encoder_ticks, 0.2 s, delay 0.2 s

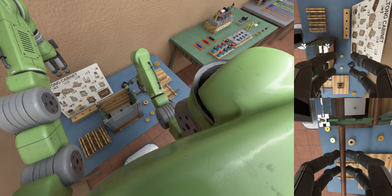R joints 8 -20 71 61 105 163 97, 443 -257 1018, -11 -1 -99, 99 1 -11, 7, tips 18 -12 146, 18 11 146, -18 11 147, -18 -12 147. L joints -11 46 63 8 112 157 -57, 630 86 1249, 0 0 -100, 100 -1 0, 28, tips 19 22 146, 18 -22 147, -18 -22 147, -18 22 147. Torso joints 841. Base. Camera 88 -37 1669, 39 -26 -88, -56 -83 0
2142,1822,2852,2740,3245,3900,3154,7,18,-12,146,18,11,146,-18,11,147,-18,-12,147,1917,2570,2765,2135,3317,3840,1397,28,19,22,146,18,-22,147,-18,-22,147,-18,22,147,841,0,0,2048

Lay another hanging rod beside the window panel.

1953,1810,2980,2594,3250,3931,3333,0,18,-4,143,18,0,141,-18,-1,142,-18,0,142,1918,2569,2764,2136,3318,3839,1397,28,19,22,146,18,-22,147,-18,-22,147,-18,22,147,841,0,0,2048
